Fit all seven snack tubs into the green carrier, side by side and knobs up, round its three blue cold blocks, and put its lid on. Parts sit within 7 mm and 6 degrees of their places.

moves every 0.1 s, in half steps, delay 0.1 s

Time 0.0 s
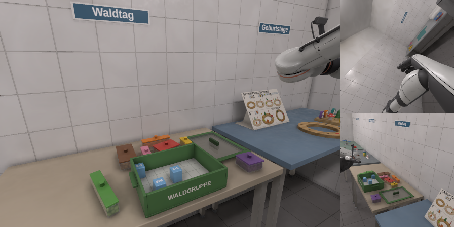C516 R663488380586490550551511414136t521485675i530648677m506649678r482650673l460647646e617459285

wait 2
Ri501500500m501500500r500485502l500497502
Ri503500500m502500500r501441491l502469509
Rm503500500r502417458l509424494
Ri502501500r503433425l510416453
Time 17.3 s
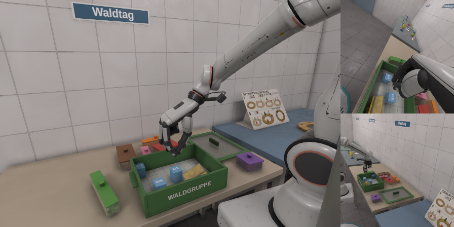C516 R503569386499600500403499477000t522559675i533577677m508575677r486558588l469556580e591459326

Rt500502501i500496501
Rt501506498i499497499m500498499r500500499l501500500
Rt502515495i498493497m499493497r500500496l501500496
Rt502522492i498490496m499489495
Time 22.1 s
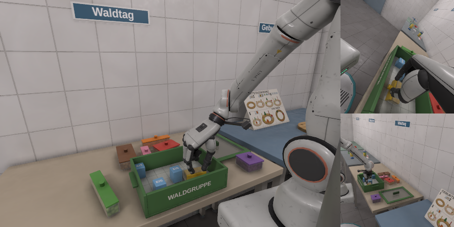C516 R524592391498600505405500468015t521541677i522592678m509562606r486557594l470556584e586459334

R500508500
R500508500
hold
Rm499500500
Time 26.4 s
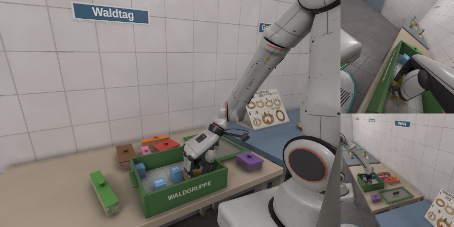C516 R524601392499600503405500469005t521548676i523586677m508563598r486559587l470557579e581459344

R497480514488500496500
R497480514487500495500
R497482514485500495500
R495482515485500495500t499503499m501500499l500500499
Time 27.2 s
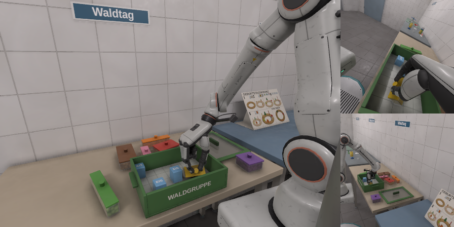C516 R522594397505598483405500468005t520548676i523585677m509563597r486559586l469557578e577461354

R495488519487500495500
R494490518490500496500
R497494514490500498500
R499496507
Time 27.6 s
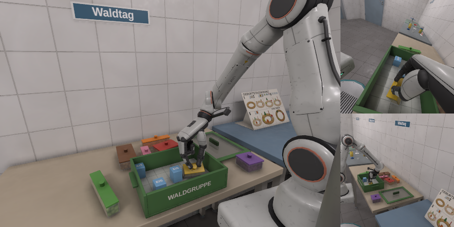C516 R521592401509596474405500468005t520548676i523585677m509563597r486559586l469557578e575464361

R501498502l501500500
hold
hold
R499498507497500499500
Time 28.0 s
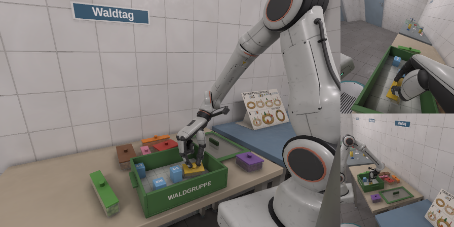C516 R521592401509596474405500468005t520548676i523585677m509563597r486559586l470557578e575464362

R498496516495500498500
R497496523492500497500
R497498525490500498500
R497502525i500499500
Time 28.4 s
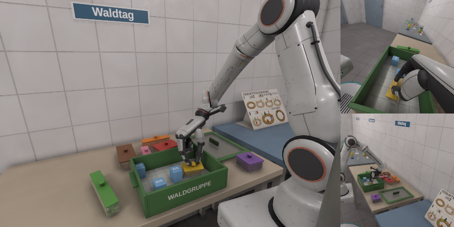C516 R520591406510594468405500469004t520548676i523585677m509563597r486559586l470557578e573466368

R497504525
R497508523
R498510516
R501506508
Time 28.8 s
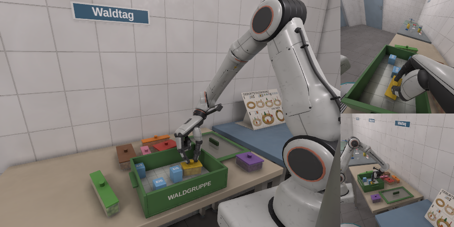C516 R519593411510594467405500468005t520549676i523586678m509563597r486559586l470557578e571469373

hold
hold
R502498499t500503500i500496499
R502494499500500500500t501508498i501491497m500500499r499500499
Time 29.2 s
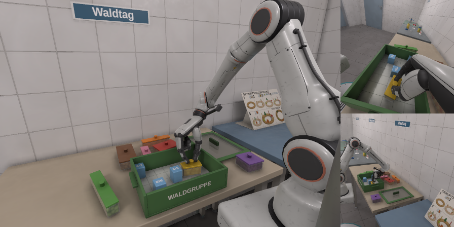C516 R519593411510594467405500468005t520549676i523586678m509563597r486559586l470557578e571469373

R506492493t501513496i502486495m500500497r499501497l500501498
R510492483500496500500i502486496m500500496r500501496l500501497
R517492467500492500500m500500496r500501496l500501497
R518492454500488500500m500501496r500501496l500501497
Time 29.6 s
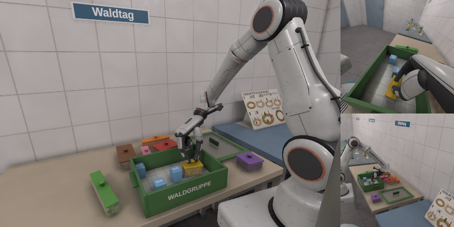C516 R521591408511594468406500466003t519550676i523584677m510563593r486560583l469558575e572468370

R512492445500484500500t502513496
R500494444500482500500m500501498r499501498
R479498450500484500500
R463500459497488499500
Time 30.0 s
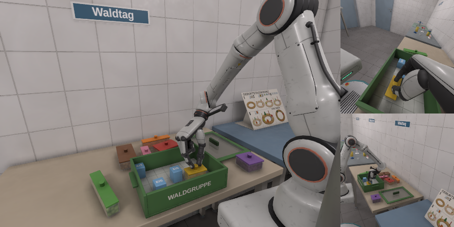C516 R521591396515594470411500455003t519550676i523584677m510564590r485560580l469559573e572465364

R452500468497494499500
R448500474
R448500478
R449500482
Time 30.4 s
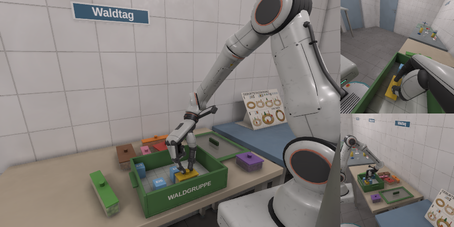C516 R510591390517594470412501452003t519550676i523584678m510564590r485560580l469559573e567466364

R458500487
R472500490
R487498495
hold
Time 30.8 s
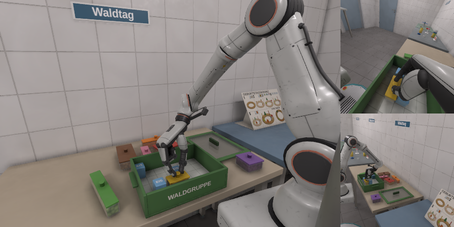C516 R503592388517594470412500452003t519550676i523584678m510564590r485560580l469559573e564467364

R502498499501500502500
hold
hold
R500498500500502500500
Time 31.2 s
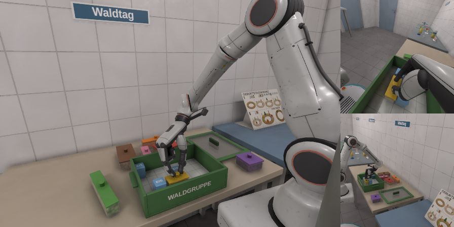C516 R503592388516594470412500452003t519550676i523584678m510564590r485560580l469559573e565467364

R496498500500504500500
R493498499500504500500
R493500499500504500500
R497502499
